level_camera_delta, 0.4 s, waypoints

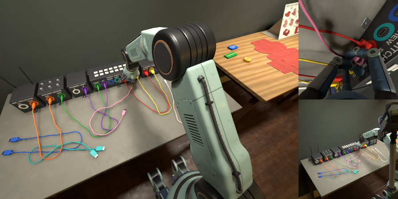R -117 546 580, -14 94 31, -37 -34 87, 15, tips 0 29 103, 8 -4 127, -8 -4 127. Base. Camera 589, 0 79 61, 100 0 0

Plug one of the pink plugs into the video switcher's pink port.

R494502516505500503487t500500499i486504493m511503496 B500500500
